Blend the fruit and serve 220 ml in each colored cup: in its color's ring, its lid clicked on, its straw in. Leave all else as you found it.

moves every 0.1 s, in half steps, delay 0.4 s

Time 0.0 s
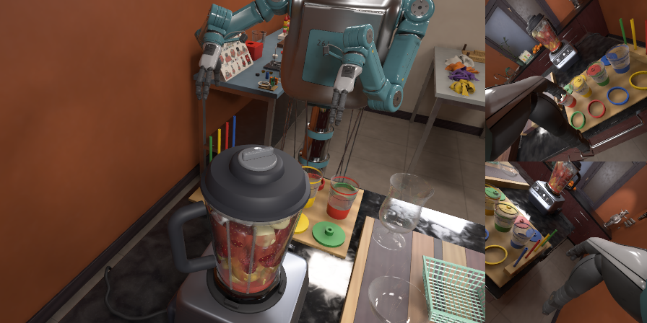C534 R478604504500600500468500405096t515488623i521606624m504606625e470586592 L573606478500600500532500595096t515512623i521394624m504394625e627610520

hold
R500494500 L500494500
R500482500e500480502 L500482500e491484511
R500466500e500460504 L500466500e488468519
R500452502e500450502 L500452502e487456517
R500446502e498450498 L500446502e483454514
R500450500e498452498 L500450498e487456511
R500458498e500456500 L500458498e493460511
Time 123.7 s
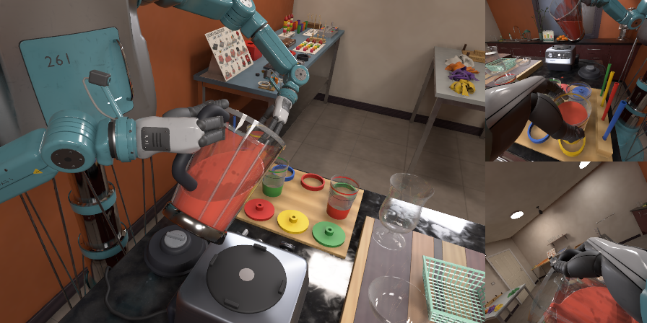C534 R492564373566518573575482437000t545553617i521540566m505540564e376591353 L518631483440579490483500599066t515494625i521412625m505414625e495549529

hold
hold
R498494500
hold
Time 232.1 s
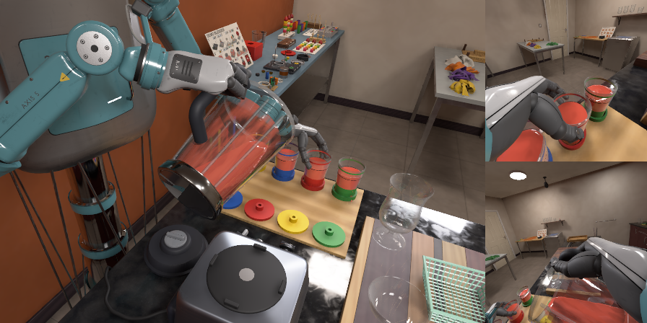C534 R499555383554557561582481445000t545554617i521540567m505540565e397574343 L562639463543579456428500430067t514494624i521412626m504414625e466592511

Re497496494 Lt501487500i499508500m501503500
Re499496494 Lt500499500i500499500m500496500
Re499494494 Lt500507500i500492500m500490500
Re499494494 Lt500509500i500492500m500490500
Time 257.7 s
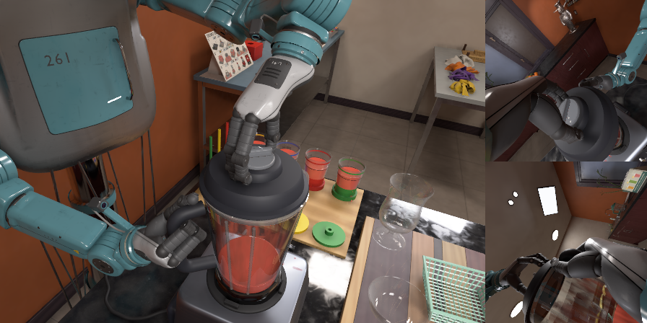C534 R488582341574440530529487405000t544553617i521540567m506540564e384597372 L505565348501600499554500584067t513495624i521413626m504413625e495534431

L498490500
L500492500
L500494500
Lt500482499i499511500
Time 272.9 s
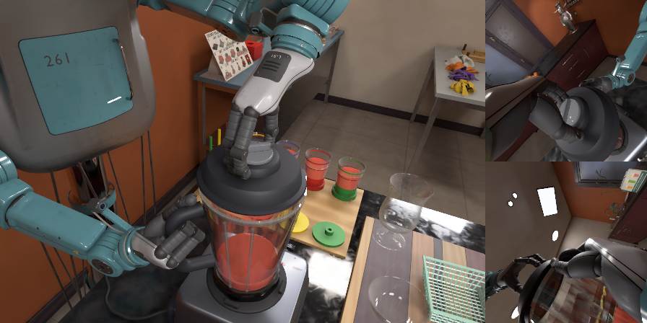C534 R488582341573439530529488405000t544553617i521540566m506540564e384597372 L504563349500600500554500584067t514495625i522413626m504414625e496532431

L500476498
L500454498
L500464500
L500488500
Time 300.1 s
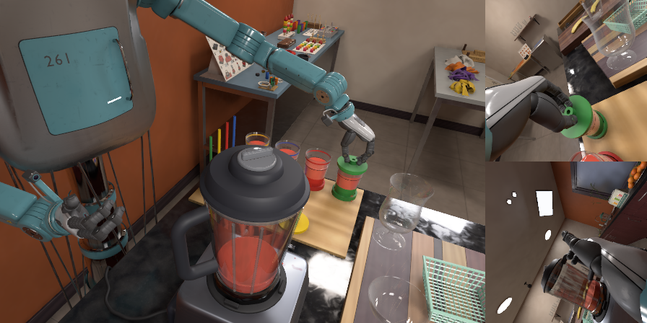C534 R452590358582449525525492403000t565595580i523580605m505584611e343600389 L585630451500600500402500518017t515469624i521437625m504439625e503565498

Li500497500
hold
hold
hold
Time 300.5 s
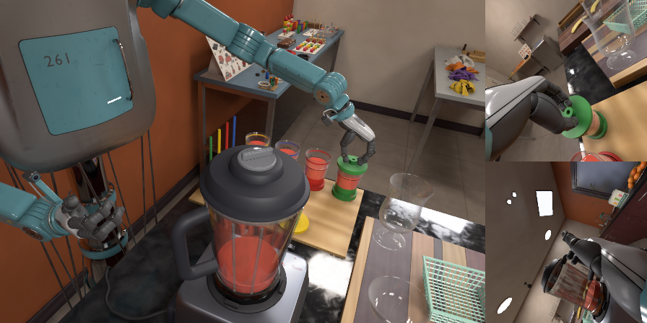C534 R452590358582449525525492403000t565595580i523580605m505584611e343600389 L585630451500600500402500518026t515474624i521433625m504433625e503565498

L500464500t500503500i500498500m500497500
L500428500
L500404500
L496402498500504500500
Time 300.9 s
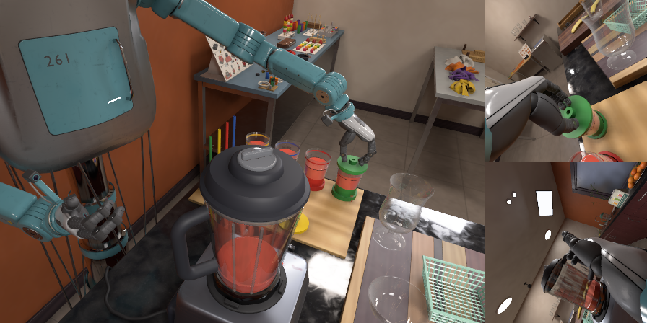C534 R452590358582449525525492403000t565595580i523580605m505584611e343600389 L585630451500600500402500518031t515476624i521430625m504430625e503565498

L483422493500516500500
L469450491500528502500
L461476487500536502500
L459492486500538500500e493480535
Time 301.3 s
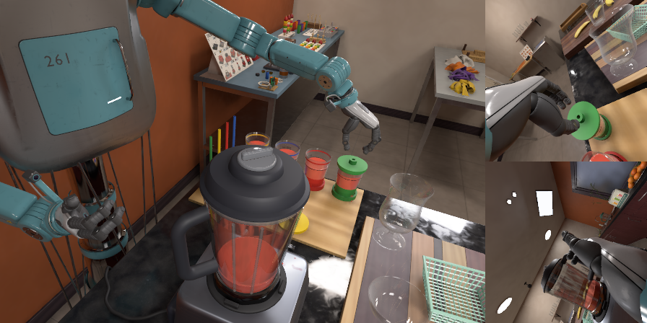C534 R452590358582449525525492403000t565595580i523580605m505584611e343600389 L584614451500600500402500519036t515479624i521428625m504427625e505559504

L459502486500538500500e493484531
L459502488498538502500
L459500486498538502500
L459500486500536500500
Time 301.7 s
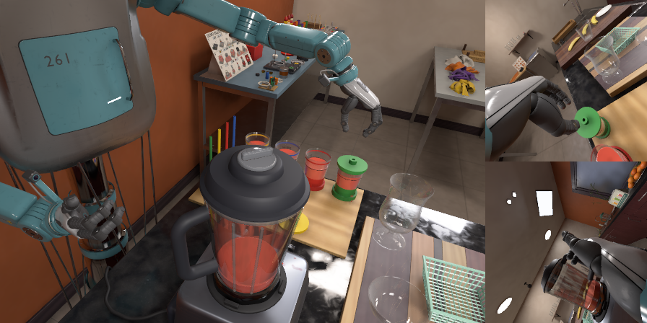C534 R452590358582449525525492403000t565595580i523580605m505584611e343600389 L579605449500600500407500536037t515479624i521428625m504427625e505556509

L459500486500536500500
L459502486500538502500
L461500485500538502500
L459500486500538500500
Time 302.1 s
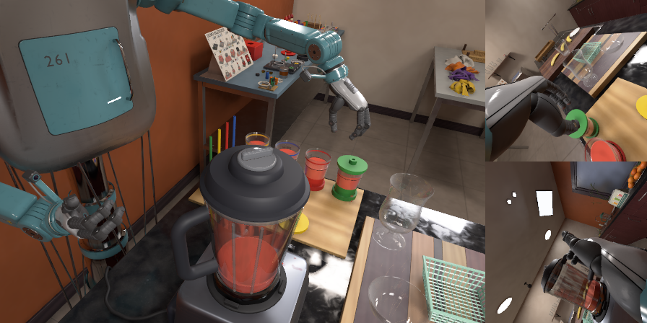C534 R452590358582449525525492403000t565595580i523580605m505584611e343600389 L570605446500600500421500561037t515479624i521428625m504427625e503553515

L459500486500538500500
L459500488500536500500
L459500486500536502500
L461500485500538502500
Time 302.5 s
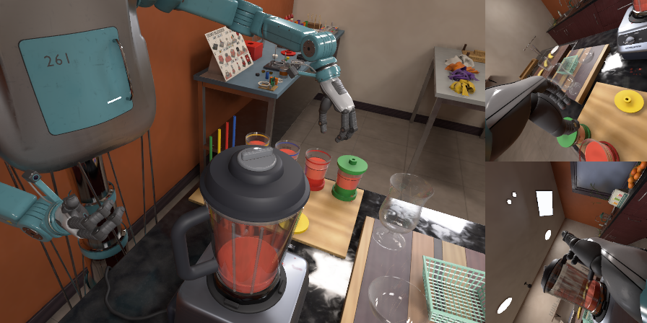C534 R452590358582449525525492403000t565595580i523580605m505584611e343600389 L561605443500600500441500581037t515479624i521428625m504427625e502552518

L461500485498538500500
L459500486500538500500
L459500486500538500500
L459500486500538502500
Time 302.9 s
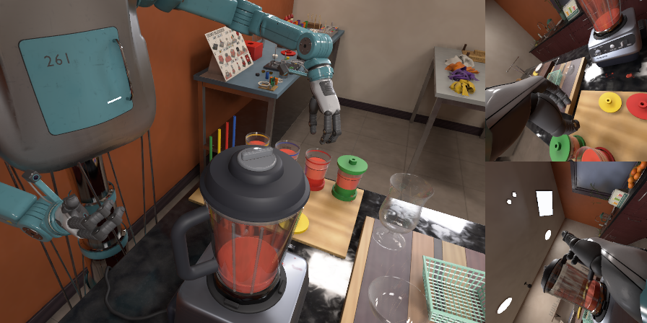C534 R452590358582449525525492403000t565595580i523580605m505584611e343600389 L552605440500600500465500594037t515479624i521428625m504427625e502551519

L459500486500536502500
L459500486500536500500
L459502486500538500500
L459504486500538500500
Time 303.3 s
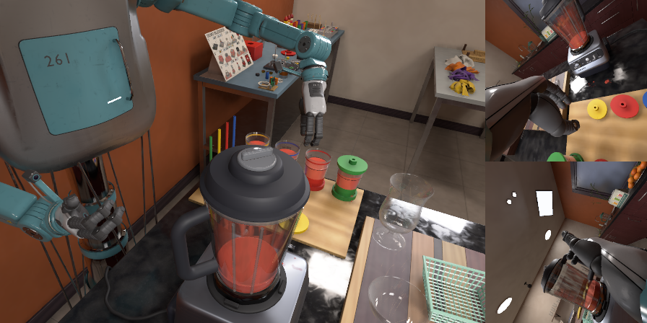C534 R452590358582449525525492403000t565595580i523580605m505584611e343600389 L542605436500600500497500600037t515479624i521428625m504427625e502553517

L461508485500538500500
L459514486500538502500
L459526486500536500500
L461542485500536500500
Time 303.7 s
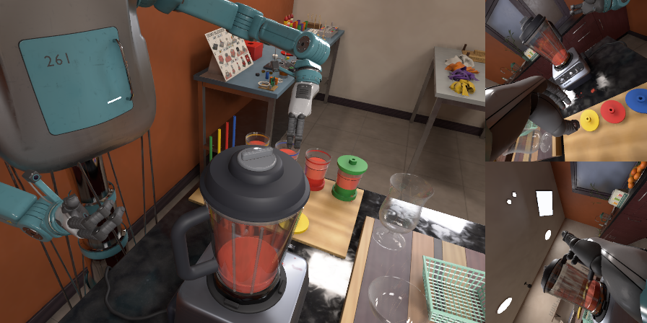C534 R452590358582449525525492403000t565595580i523580605m505584611e343600389 L534605433500600500521500598037t515479624i521428625m504427625e502555515

L465566487500532500500
L471588491500526500500
L480602496502518500500
L490604497
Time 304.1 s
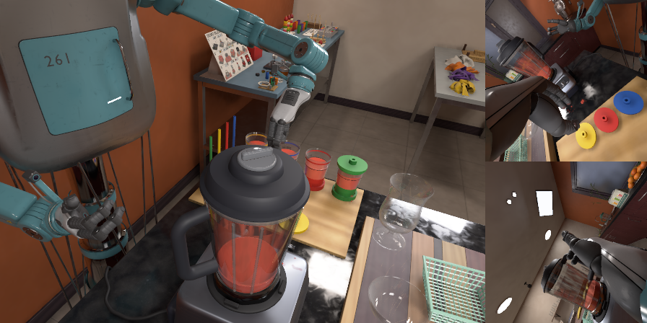C534 R452590358582449525525492403000t565595580i523580605m505584611e343600389 L524610430500600500551500586037t515479624i521428625m504427625e503560509

L498590498500502500500e488530473
L500570500e490520479
L500540500
hold
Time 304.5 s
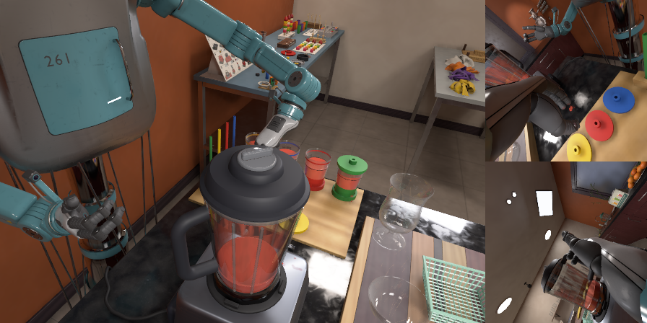C534 R452590358582449525525492403000t565595580i523580605m505584611e343600389 L519626428500600500564500577037t515479624i521428625m504427625e501566504

hold
hold
hold
L502522502
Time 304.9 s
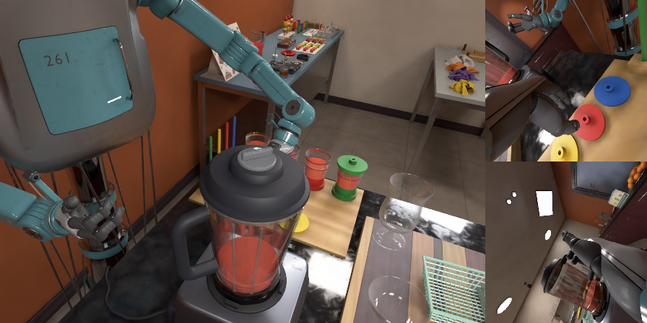C534 R452590358582449525525492403000t565595580i523580605m505584611e343600389 L518642428500600500565500576037t515479624i521428625m504427625e499572499

L500544502
L498554502
L500554502
L500544500
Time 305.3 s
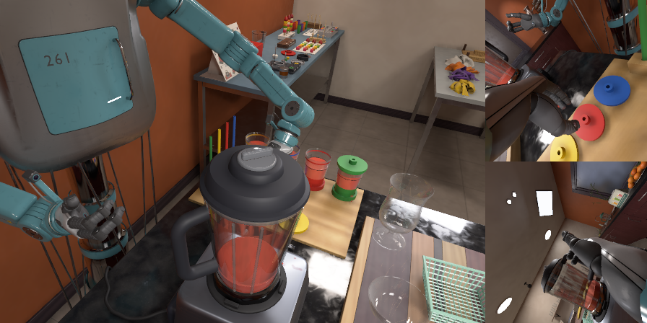C534 R452590358582449525525492403000t565595580i523580605m505584611e343600389 L518641428500600500565500576037t515479624i521428625m504427625e499572499

L500532500
L500516500
hold
L500500500
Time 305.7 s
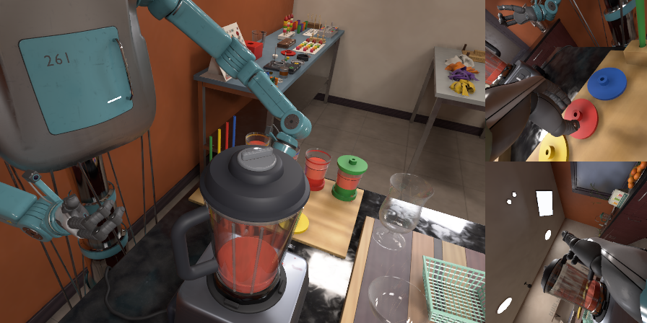C534 R452590358582449525525492403000t565595580i523580605m505584611e343600389 L518652428500600500565500576037t515479624i521428625m504427625e496576495

hold
Lt500498500i500502500m500502500
Lt500492500i500507500m500507500
Lt500489500i500511500m500511500
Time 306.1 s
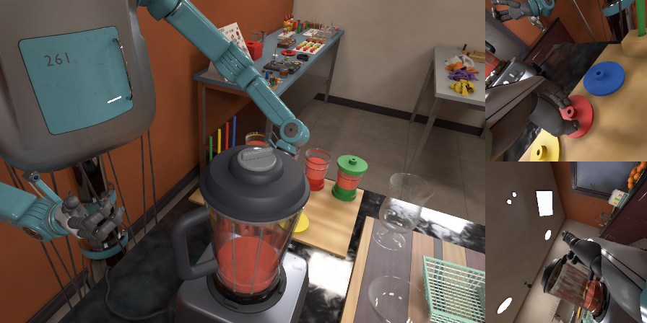C534 R452590358582449525525492403000t565595580i523580605m505584611e343600389 L518656428500600500565500576037t515479624i521428625m504427625e495577492

Lt500489500i500511500m500511500
Li500505500
Lt501498499i500502499m500499500
Lt501492497i500506497m500499499
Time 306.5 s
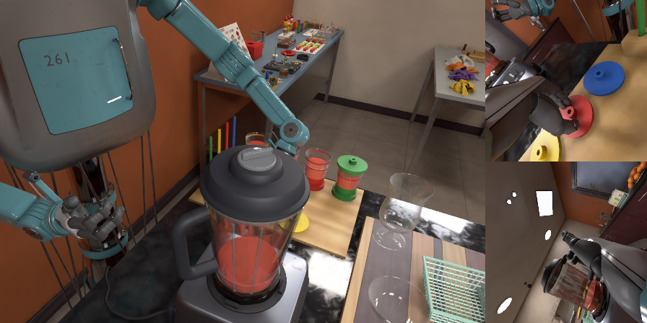C534 R452590358582449525525492403000t565595580i523580605m505584611e343600389 L518656428500600500565500576032t515477624i521430625m504430625e495577492

Lt502486495i499510496m500501498
hold
Lt502487496i499511497m500503499
hold
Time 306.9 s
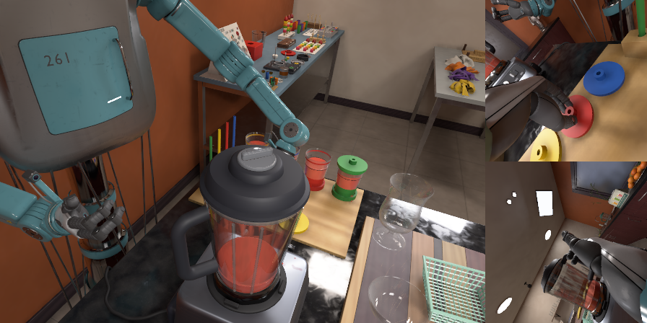C534 R452590358582449525525492403000t565595580i523580605m505584611e343600389 L518656428500600500565500576016t515469624i521437626m504439625e495577492

hold
L500468500
L500436500
L504414502
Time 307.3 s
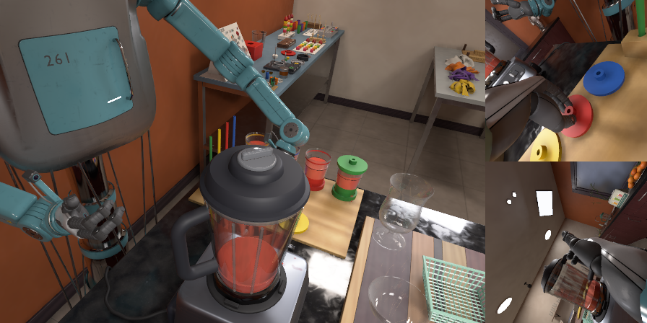C534 R452590358582449525525492403000t565595580i523580605m505584611e343600389 L518656428500600500565500576014t515467623i521437625m504439623e495577492

L508406503500498500500
L521404508500494500500
L537412513500488502500
L558428519500484502500e520460518
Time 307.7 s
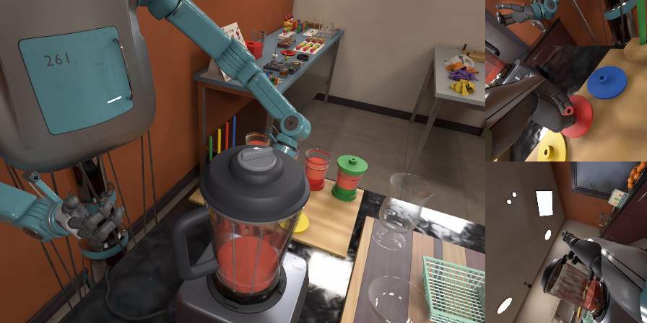C534 R452590358582449525525492403000t565595580i523580605m505584611e343600389 L518649428500600500565500576014t515467623i521438625m504440624e497575496

L573444526500478500500
L585464531500474500500
L591482532500474500500
L593494532500472500500
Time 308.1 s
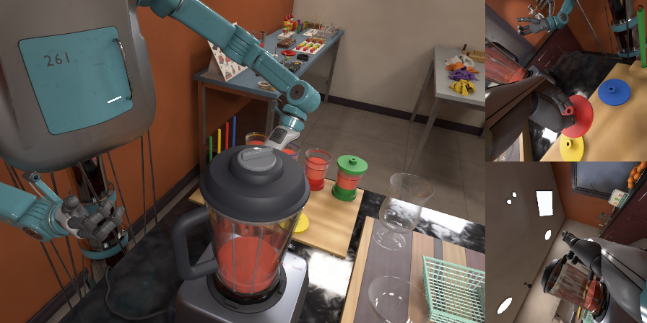C534 R452590358582449525525492403000t565595580i523580605m505584611e343600389 L523629430500600500561500579014t515467623i521438625m504440624e501567503

L593498534500472500500
L595500534500472498500
L593500532500472498500
L579502527502476498500
